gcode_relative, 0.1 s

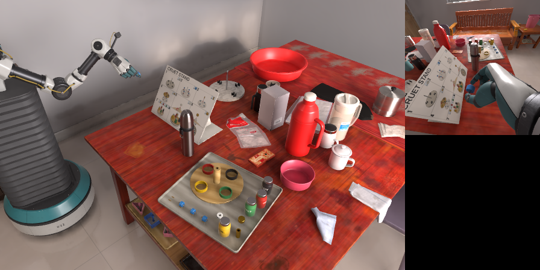R 633 -360 325, 64 -1 -77, -2 -100 -1, 16, tips 15 25 124, 15 68 125, 6 45 65, -10 42 58, -22 41 52. Base. Camera 165 -1782 1124, 40 66 -64, 85 -52 0

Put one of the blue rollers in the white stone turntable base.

G91 G1 X0.0 Y0.6 Z0.2 A-0.1 B0.1 C0.0 S1.0
M100 (base) 3.5 0.7 0.0
